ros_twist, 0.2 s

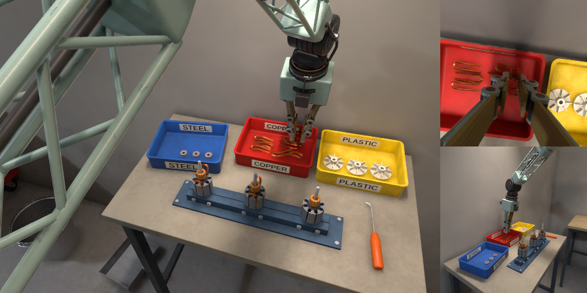R 910 -518 71, 14 -4 -99, -29 -96 0, 17. Base. Camera 212 -343 701, 72 6 -69, 3 -100 -6

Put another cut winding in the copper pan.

twist: {linear: {x: 0.000, y: 0.000, z: 0.000}, angular: {x: 0.00, y: 0.00, z: 0.00}}
gripper: {position: 0.000}
cmd_vel: {linear: {x: 0.000, y: 0.000}, angular: {z: 0.00}}
